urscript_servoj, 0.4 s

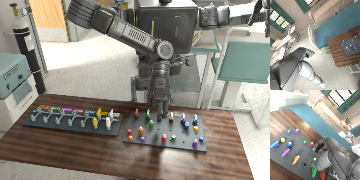R joints 118 25 -122 118 -117 71 -69, 455 -83 952, -1 -1 -100, 98 -18 0, 32, tips 15 23 124, 24 70 125, 6 70 125, -10 40 66, -21 39 59. L joints 121 65 -65 121 95 -107 56, 353 269 1226, 0 0 -100, -100 0 0, 96, tips 15 12 123, 21 -106 124, 4 -106 125, -13 -107 122, -28 -104 102. Torso joints 285. Base. Camera 1052 -239 1476, -82 8 -57, 9 100 0
servoj([2.0619, 0.4301, -2.1213, 2.0658, -2.0338, 1.2415, -1.2113]) # right
rq_move(169) # right
set_thumb([0.015, 0.023, 0.124]) # right
set_index([0.024, 0.070, 0.125]) # right
set_middle([0.006, 0.070, 0.125]) # right
set_ring([-0.010, 0.040, 0.066]) # right
set_little([-0.021, 0.039, 0.059]) # right
servoj([2.1043, 1.1285, -1.1331, 2.1054, 1.6633, -1.8591, 0.9758]) # left
rq_move(0) # left
set_thumb([0.015, 0.012, 0.123]) # left
set_index([0.021, -0.106, 0.124]) # left
set_middle([0.004, -0.106, 0.125]) # left
set_ring([-0.013, -0.107, 0.122]) # left
set_little([-0.028, -0.104, 0.102]) # left
set_torso([0.285])
set_base([0.000, 0.000, 0.0000])

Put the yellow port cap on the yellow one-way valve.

servoj([1.9855, 0.3266, -2.0707, 1.8352, -1.9901, 0.7944, -1.8796]) # right
rq_move(171) # right
set_little([-0.021, 0.039, 0.060]) # right
servoj([2.1065, 1.1276, -1.1321, 2.1030, 1.6648, -1.8611, 0.9751]) # left
set_torso([0.283])
set_base([0.000, 0.000, -0.0001])
